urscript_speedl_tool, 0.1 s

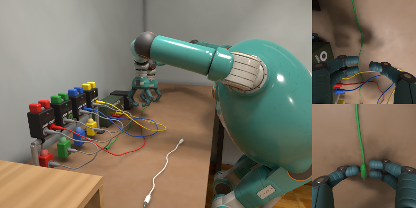R -32 415 1438, 1 99 16, -99 -2 15, 18, tips 0 -18 129, 12 17 129, -12 17 131. L -79 356 1146, -4 99 -14, 96 0 -29, 19, tips 0 19 130, 12 -17 130, -12 -17 131. Base. Camera 414, 0 29 96, 100 0 0

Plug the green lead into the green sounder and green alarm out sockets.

speedl(in_tool([0.000, 0.000, 0.000, 0.00, 0.00, 0.00]), a=5) # right
rq_move(219) # right
set_thumb([0.000, 0.022, 0.007]) # right
set_index([0.000, -0.013, 0.005]) # right
set_middle([0.000, -0.027, 0.000]) # right
speedl(in_tool([0.000, 0.000, 0.000, 0.00, 0.00, 0.00]), a=5) # left
rq_move(217) # left
set_thumb([0.000, 0.000, 0.000]) # left
set_index([0.000, 0.000, 0.000]) # left
set_middle([0.000, 0.000, 0.000]) # left
set_base([0.000, 0.000, 0.00])
